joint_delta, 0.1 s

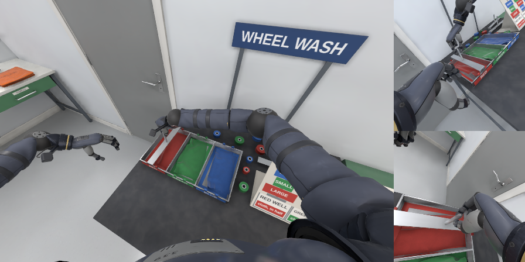R joints 73 8 -96 72 47 -44 46, 606 100 142, 5 4 -100, 81 59 7, 0, tips 15 35 124, 16 57 126, 7 44 63, -10 43 56, -22 42 51. L joints 42 64 -54 75 129 -64 -69, 504 343 166, -10 -34 -93, -50 83 -25, 60, tips 15 -9 124, 21 -84 125, 4 -84 125, -13 -84 122, -27 -86 109. Torso joints 844. Base. Head -8 50. Camera 127 -10 711, 64 -9 -77, -14 -99 0

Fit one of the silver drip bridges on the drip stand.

R497505501506498507498499t502513496i502488495m500500500r500500499l501499500 L500501500501500501500499t500500500i500500500m500500500r500501500l500501501 B500500500
